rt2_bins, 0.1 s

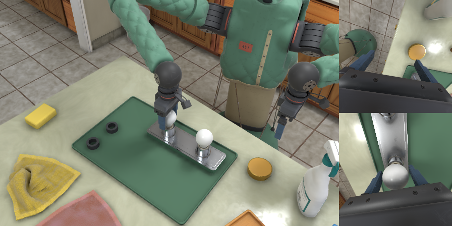R 741 -187 97, 0 0 -100, 99 -15 0, 71. L 657 208 153, 0 0 -100, 97 -25 0, 110. Camera 1535 154 1004, -65 -27 -71, -39 92 0

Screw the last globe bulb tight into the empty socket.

0 128 129 128 128 128 134 91 128 128 128 128 128 128 0
